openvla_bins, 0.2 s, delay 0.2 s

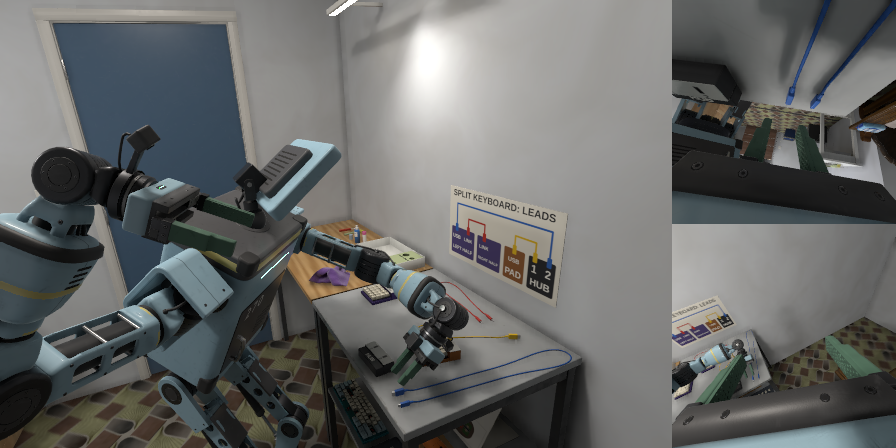R -135 9 486, 94 33 13, 3 29 -96, 110. L 167 394 940, -62 78 7, 25 28 -93, 34. Base. Camera 738, -7 -95 -31

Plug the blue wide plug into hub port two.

128 128 128 128 128 128 255 128 129 128 128 128 128 80 128 128 128
